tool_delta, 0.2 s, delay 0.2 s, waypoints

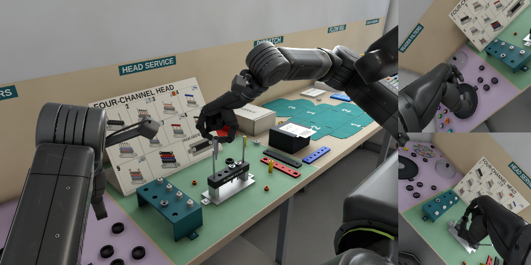R 29 322 623, -5 100 -7, -86 -1 51, 7, tips 18 31 106, 18 61 108, 6 45 63, -10 42 56, -22 41 51. L -198 337 412, 0 100 0, 50 0 -86, 17, tips 17 -24 107, 17 -69 108, 6 -44 74, -10 -40 66, -21 -39 60. Base. Camera 1390, -2 43 90, 100 4 0

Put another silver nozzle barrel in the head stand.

R446513508500500510493t500504498i501494497m500499500r501499501l501500501 L500500500500500500501t500500500i500500500m500500500r500500500l501500499 B500500500
